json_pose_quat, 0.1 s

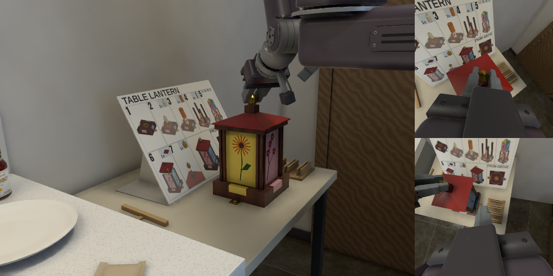R 344 -129 295, 53 40 -75, 59 -80 0, 0. L 369 45 256, 71 -32 -62, -41 -91 0, 25. Base. Camera -243 681 387, 75 -60 -26, -63 -78 -3
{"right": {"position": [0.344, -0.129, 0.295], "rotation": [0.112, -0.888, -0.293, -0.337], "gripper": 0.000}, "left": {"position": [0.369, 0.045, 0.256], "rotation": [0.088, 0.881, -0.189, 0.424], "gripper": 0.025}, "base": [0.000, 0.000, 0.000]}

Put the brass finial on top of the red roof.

{"right": {"position": [0.345, -0.129, 0.295], "rotation": [0.111, -0.888, -0.293, -0.337]}, "left": {"position": [0.370, 0.045, 0.256], "rotation": [0.087, 0.884, -0.190, 0.419], "gripper": 0.016}}
